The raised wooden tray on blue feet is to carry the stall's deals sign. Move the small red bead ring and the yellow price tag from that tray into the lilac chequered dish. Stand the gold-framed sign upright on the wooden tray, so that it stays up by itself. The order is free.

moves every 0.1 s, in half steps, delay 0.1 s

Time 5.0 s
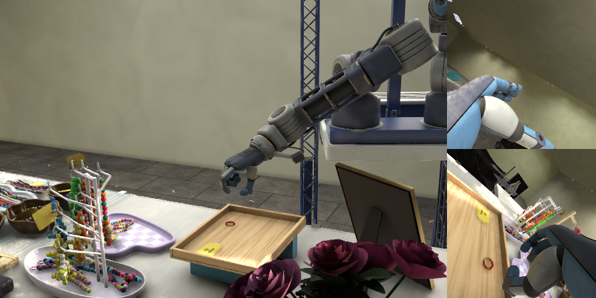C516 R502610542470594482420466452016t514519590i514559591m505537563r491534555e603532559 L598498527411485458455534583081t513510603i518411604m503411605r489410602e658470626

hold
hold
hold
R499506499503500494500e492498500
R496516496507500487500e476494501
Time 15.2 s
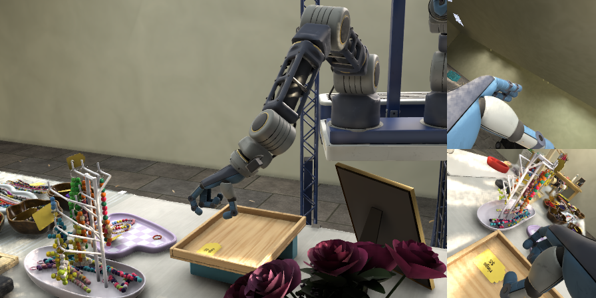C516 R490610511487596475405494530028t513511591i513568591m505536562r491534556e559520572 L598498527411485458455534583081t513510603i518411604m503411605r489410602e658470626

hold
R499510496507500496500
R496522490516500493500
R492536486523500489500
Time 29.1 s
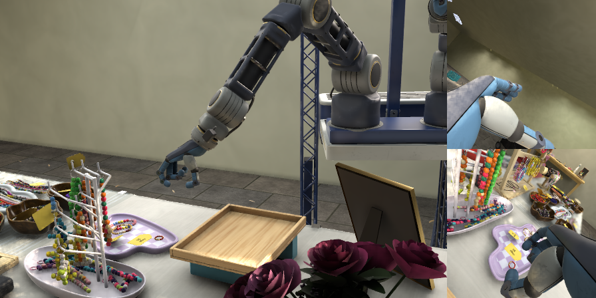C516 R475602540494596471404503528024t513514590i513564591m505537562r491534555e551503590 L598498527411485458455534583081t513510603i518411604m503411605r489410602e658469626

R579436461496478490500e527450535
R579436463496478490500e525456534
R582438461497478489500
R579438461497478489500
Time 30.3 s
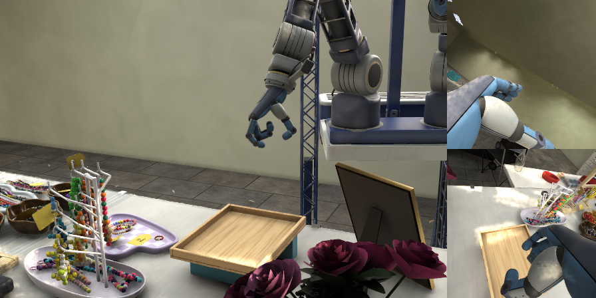C516 R528573513531591471406525479024t513514590i513564591m505537562r491534555e561487603 L598498527411485458455534583081t513510603i518411604m503411605r489410602e658470626

R579504461497478489500
R579506461497478489500e483518486
R579506461496478490500e484520482
R578508462496480490500
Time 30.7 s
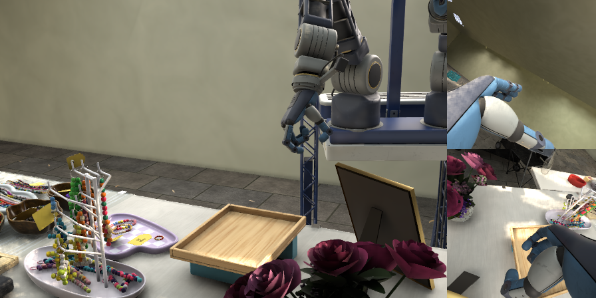C516 R546574504542587475413532463024t513514590i513564591m505537562r491534555e559490600 L598498527411485458455534583081t513510603i518411604m503411605r489410602e658470626

R571508466497482492500
R557506472497484494500
R538502482499490496500
R517500494
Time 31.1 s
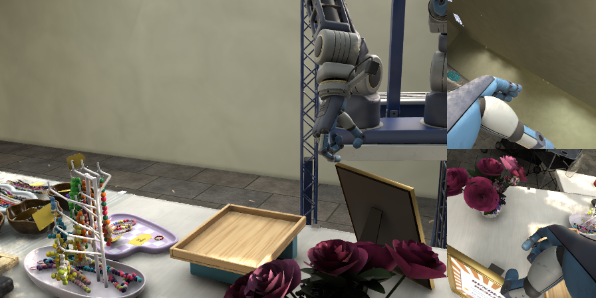C516 R559576498549585479419535453024t513514590i513564591m505537562r491534555e559493596 L598498527411485458455534583081t513510603i518411604m503411605r489410602e658470626

R504498501499498499500
hold
hold
Rt500499501i500501502m500500501
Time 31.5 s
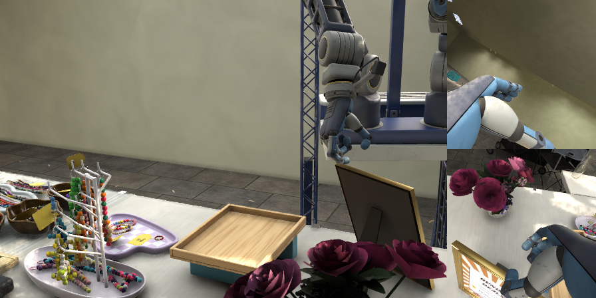C516 R561576497550584479421536451024t513514590i513564591m505537562r491534555e558494595 L598498527411485458455534583081t513510603i518411604m503411605r489410602e658470626

Rt500496507i500506508m499501510
Rt502488513i501515513m499508527
Rt501480513i505521511m499531540
Rt501480507i506517505m501550533
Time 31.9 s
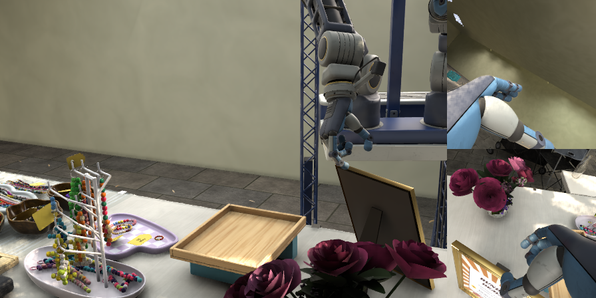C516 R561576497550584479421536451037t514507600i513575602m504539580r491534555e558494595 L598498527411485458455534583081t513510603i518411604m503411605r489410602e658470626

Rt498486501m501540517
Ri503503499m501526502
Rm500512499
hold
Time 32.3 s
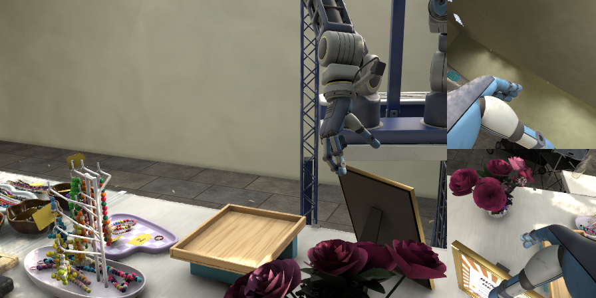C516 R561576497550584479421536451081t513490603i519587605m505586605r491534555e558494595 L598498527411485458455534583081t513510603i518411604m503411605r489410602e658470626

R503502503t500504501i501496500m500494500
R506510503i500496500m500495500
R510520504t500507501i500497500m500495500
R513526507t500506500i500501499m500495500
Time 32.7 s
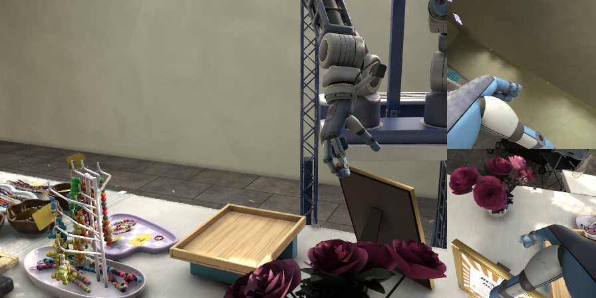C516 R562578497550584480421536451075t513494604i519580607m505583605r491534555e559494595 L598498527411485458455534583081t513510603i518411604m503411605r489410602e658470626

R516528507t499505500i500503498m500495500
R516528504t499504500i500505498m500495500
R516528504t500505500i500508498m500495500
R514528503t500505500m500495500
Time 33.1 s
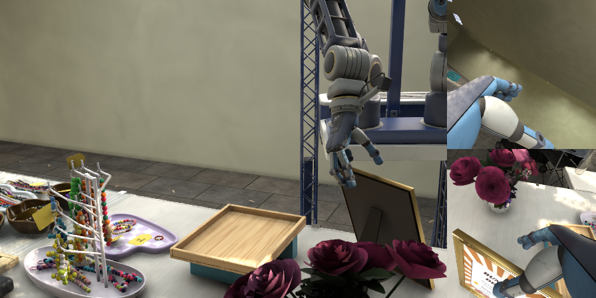C516 R565585498551584479421536451066t512500605i519581607m505577605r491534555e560495592 L598498527411485458455534583081t513510603i518411604m503411605r489410602e658470626

R516528501t500505500i501506498m500495500
R514526500t500505500m500495500
R513522501t500505500m500495500
R511524503t500505500m500495500
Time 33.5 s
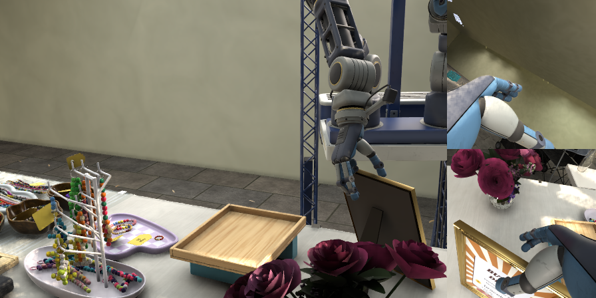C516 R567589497550584479421535451061t513505605i520587605m505572605r492534553e561496590 L598498527411485458455534583081t513510603i518411604m503411605r489410602e658470626

R511522503t500504500m500495500
R508516503t500504500m500495500
Rt500504500m500495500
Rt500504500m500495500
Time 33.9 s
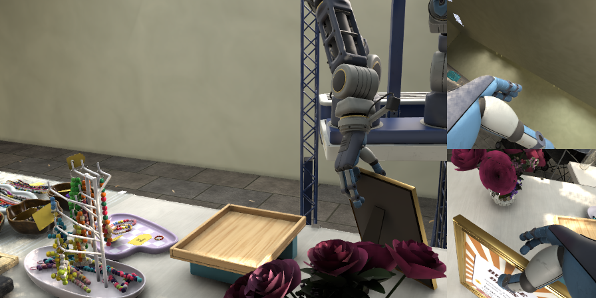C516 R569593498551584480421536451053t513511605i520587605m505565605r491534555e562497588 L598498527411485458455534583081t513510603i518411604m503411605r489410602e658470626

Rm500495500
Rt500503500m500495500
Rt500503500m500495500
Rt500503500m500495500
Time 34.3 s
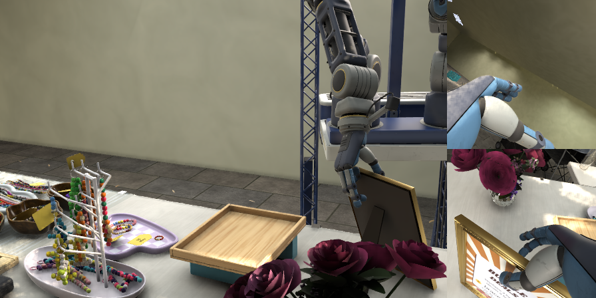C516 R568593498551584480421536451046t513514605i520587605m505559605r491534555e562497588 L598498527411485458455534583081t513510603i518411604m503411605r489410602e658470626

Rt500503500m500495500
Rt500503500m500495500
Rt500503500m500495500
Rt500503500m500495500
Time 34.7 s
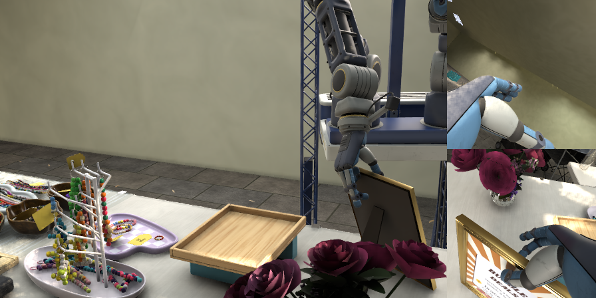C516 R568593498551584479421536451040t513517605i520587605m505554605r491534555e562497588 L598498527411485458455534583081t513510603i518411604m503411605r489410602e658470626

Rt500503500m500495500
Rt500503500m500495500
Rt500503500m500495500
Rt500503500m500495500
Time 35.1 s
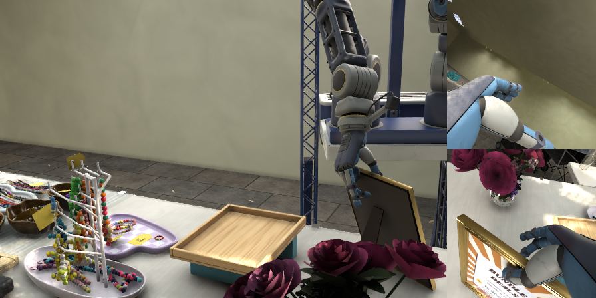C516 R568593498551584479421536451034t513521605i520587605m505548605r491534555e562497588 L598498527411485458455534583081t513510603i518411604m503411605r489410602e658470626

Rt500503500m500495500
Rt500504500m500495500
hold
Rt500501500
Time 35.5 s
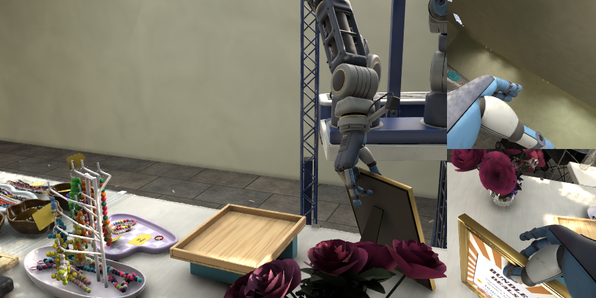C516 R568593498551584480421536451029t513523605i520587605m505542606r491534555e562497588 L598498527411485458455534583081t513510603i518411604m503411605r489410602e658470626

Rt500506498i500494502m500497498
Rt501518493i499487502m499492494r500500498
Rt503530486i499480503m499487491
Rt504533482i499480501m499487490r500500498
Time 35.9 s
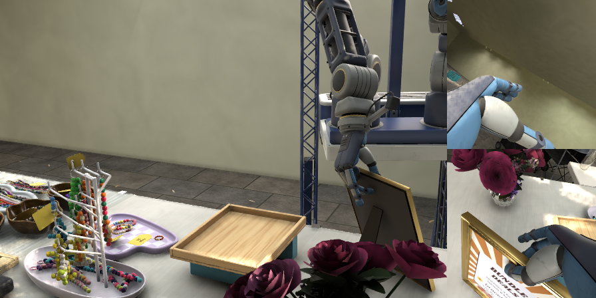C516 R569593498551584480421536450015t513529603i519575607m503539603r491535554e562497588 L598498527411485458455534583081t513510603i518411604m503411605r489410602e658470626

Rt503524488i499488500m501491493
Rt500503499i500497499m501507500r500500501
Rt498483502i501504498m501519501r500499502
Rt498476503m501523502
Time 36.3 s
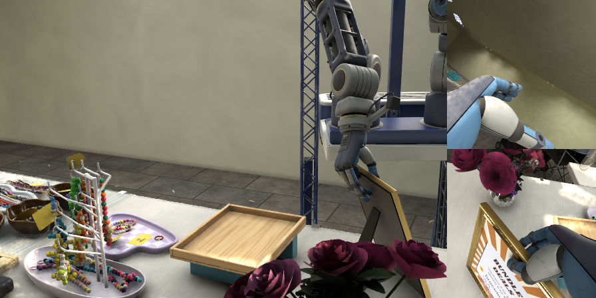C516 R569593498550584479421535451012t515532602i519565607m505547604r491534554e563497588 L598498527411485458455534583081t513510603i518411604m503411605r489410602e658470626

R500498503500500500500t498475502m501523501
Rt499487501m500513501
Rt500496500m500505500
hold
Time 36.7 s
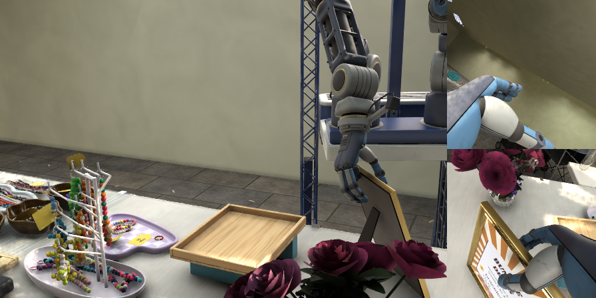C516 R568593498550584480421535451046t513509604i520568605m505569605r491533555e563497588 L598498527411485458455534583081t513510603i518411604m503411605r489410602e658470626

Rt500501500
hold
R500496500506500503500
R500492500511498506500
R501490499514498509500e511504489
R500488497516498510500e514506486
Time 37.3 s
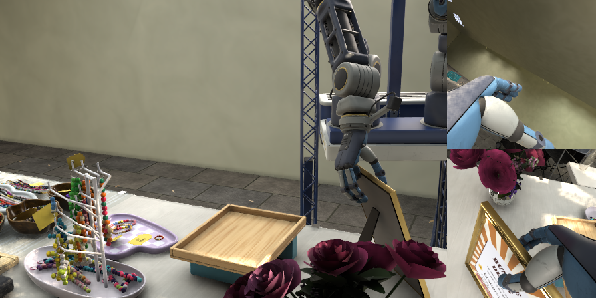C516 R568592498548586484420536452046t513510604i520568605m505569605r491533555e563498587 L598498527411485458455534583081t513510603i518411604m503411605r489410602e658470626

R500488497518496510500e510508484
R499488499518496510500
R501488499517498509500
R499490499517498509500
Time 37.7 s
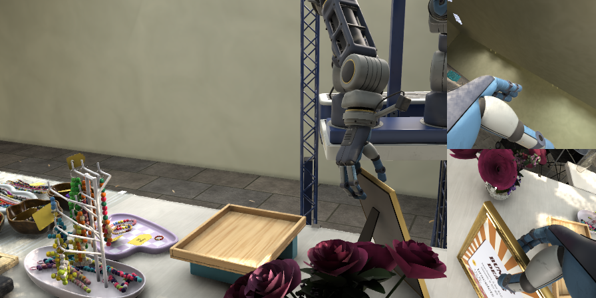C516 R568590497542591497418536455046t513510604i520568605m505569605r491534555e565500584 L598498527411485458455534583081t513510603i518411604m503411605r489410602e658469626

R501494501516498510500
R504496504514498509500
R507498507513498507500
R506500508511498506500
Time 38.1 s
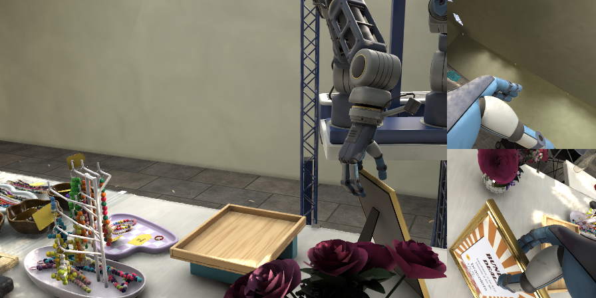C516 R568589498536593508417536458046t513510604i520568605m505569605r491534555e568502581 L598498527411485458455534583081t513510603i518411604m503411605r489410602e658469626

R503500506508498506500
hold
hold
hold
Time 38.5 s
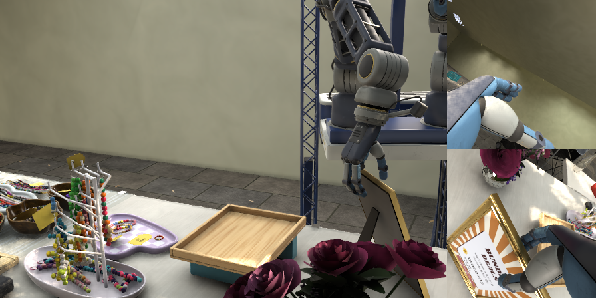C516 R569590498533593513416536459046t513510604i520568605m505569605r491534555e569503580 L598498527411485458455534583081t513510603i518411604m503411605r489410602e658469626

R500498503500506500500t500503500i500498500m500497500
R500500503500512500500t500505500i500495500m500495500
R499500501497518500500t500505500m500495500
R499500501497522500500t500505500i500495500m500495500
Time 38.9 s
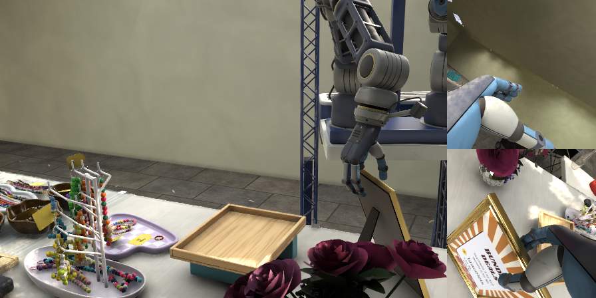C516 R568590498534593511414536463040t513513604i520566606m505565605r491534555e570503579 L598498527411485458455534583081t513510603i518411604m503411605r489410602e658469626

R499500501500524500500t500504500i500495500m500495500
R499502501500524500500t500504500i500494500m500495500
R497502503500520500500t500504500i500494500m500495500
R499500501500514500500t500504500i500494500m500495500
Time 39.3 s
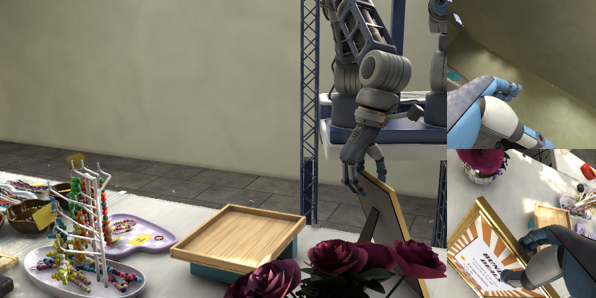C516 R568590498535593504409535479029t513517605i520559606m505560605r491534555e571503578 L598498527411485458455534583081t513510603i518411604m503411605r489410602e658469626

Rt500504500i500494500m500495500
Rt500504500i500494500m500495500
Rt500505500i500494500m500495500
Rt500505500i500494500m500495500
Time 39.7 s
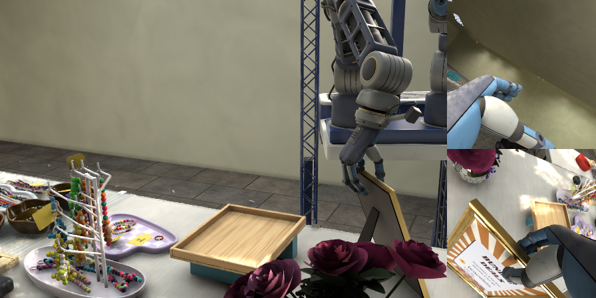C516 R568591498536593503408536483019t513522605i520552606m505554605r491534555e571503578 L598498527411485458455534583081t513510603i518411604m503411605r489410602e658469626

Rt500505500i500494500m500495500
Rt500505500i500494500m500495500
R500498503500502500500t499505500i500494500m500494500
Rt499505500i500498499m500494500
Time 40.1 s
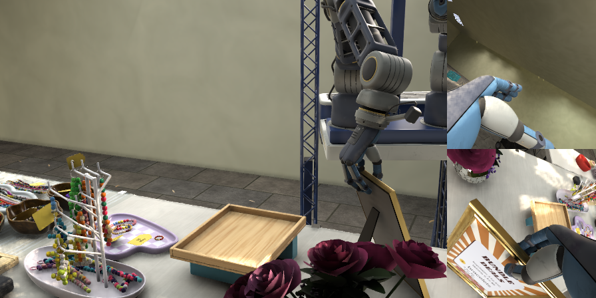C516 R568591498536593503408536483007t513527605i520546606m505548606r491534555e571503578 L598498527411485458455534583081t513510603i518411604m503411605r489410602e658469626

Rt500505500m500495500
R501494501t500502499i499497499m500499499
R501480501t502515494i497489496m499493495r500500499
R501462501t504528486i495482493m498486491r500500497
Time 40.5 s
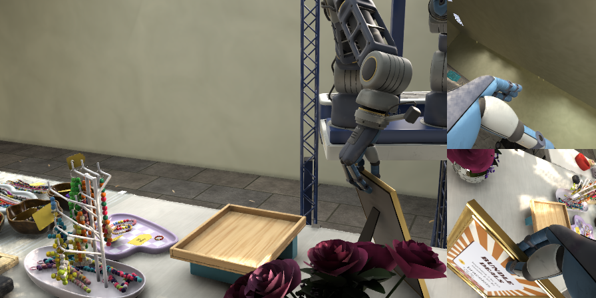C516 R568590498536593503408536483003t513530605i520545606m505545606r491534555e572503578 L598498527411485458455534583081t513510603i518411604m503411605r489410602e658469626

R500440503t505535479i494478489m498482488
R500426503i494479489
R497414503m497482488r500500498
R489412506500502500500t506532481r500500498
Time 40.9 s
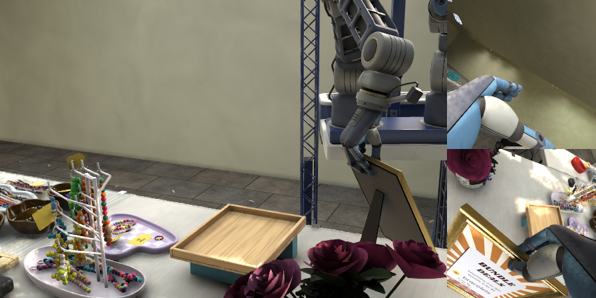C516 R568578498535594503408535483000t512533603i520543606m506544605r491534552e572499582 L598498527411485458455534583081t513510603i518411604m503411605r489410602e658469626

R472416511500508500500r500500498
R449430520501514499500e494484520
R425454527501522499500r500501498
R411478532500526500500
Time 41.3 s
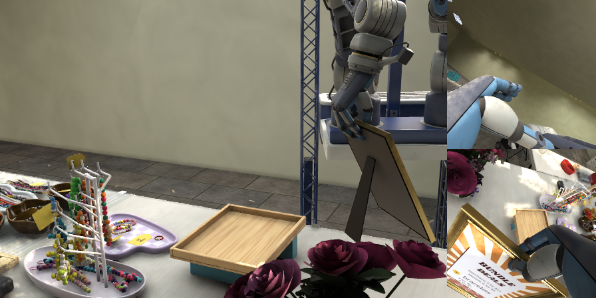C516 R560562501535594500407535490000t512533603i520543606m505544605r491534550e571495586 L598498527411485458455534583081t513510603i518411604m503411605r489410602e658469626

R402490535500528500500
R401494537500528500500r500501498
R402498535500528500500
R405500535499526499500e456514513
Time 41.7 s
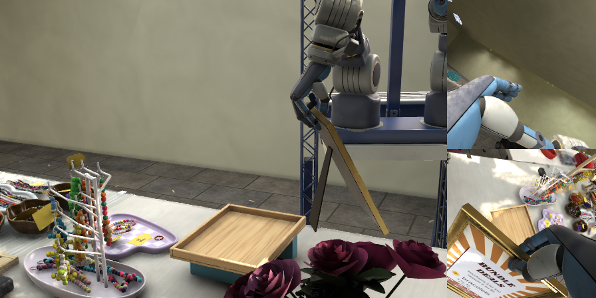C516 R539561507534594493407535510000t512533603i520543606m505544605r491535548e564495590 L598498527411485458455534583081t513510603i518411604m503411605r489410602e658469626

R409500534499524499500e455516511
R412500534500522500500
R415500531500520500500
R419502530500520500500
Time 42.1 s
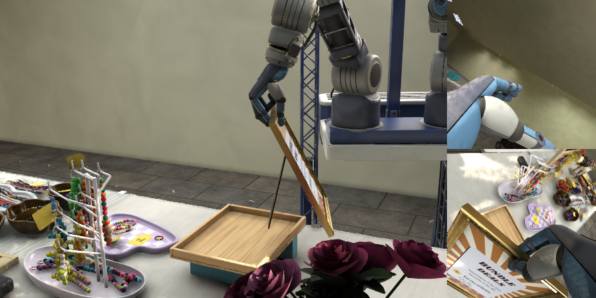C516 R519562514533594487410535526000t512533603i520543606m505544605r491535547e555498592 L598498527411485458455534583081t513510603i518411604m503411605r489410602e658470626

R425502530501518499500
R432502525500516500500e462526504
R446500520499512499500e466522506
R463498514499510499500e479516501
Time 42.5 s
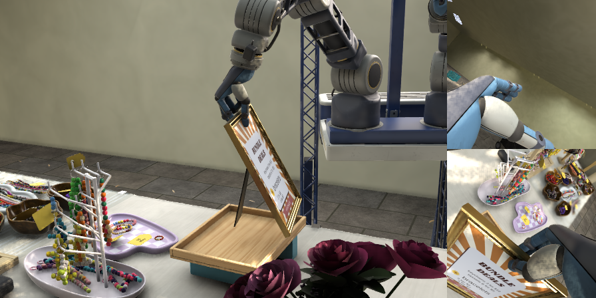C516 R504563519531594483414535537000t512533603i520543606m505544605r491535547e548503593 L598498527411485458455534583081t513510603i518411604m503411605r489410602e658469626

R483496508e492508500
Re497504500
hold
hold
